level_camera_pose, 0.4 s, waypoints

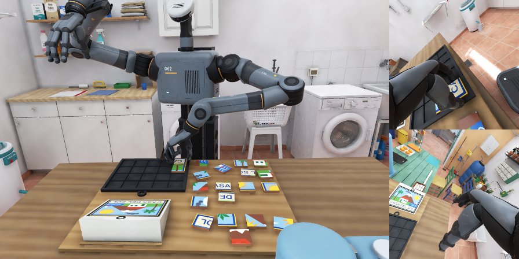R -380 45 838, 0 100 0, -30 0 -96, 96, tips 17 -13 122, 29 106 123, 6 107 125, -18 107 121. L -72 458 934, 8 100 -1, 100 -8 -5, 50, tips 16 -13 124, 27 -80 125, 6 -79 125, -14 -42 57. Base. Camera 497, -1 34 94, 100 3 0
R405511460500600500470500404096t500500500i500500500m500500500r500500500 L482615483508600499600492495050t500500500i500500500m500500500r500500500 B500500500

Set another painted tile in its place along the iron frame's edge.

R405511459 L485608480507600499600493496057t500504500i500496500m500496500r500501505
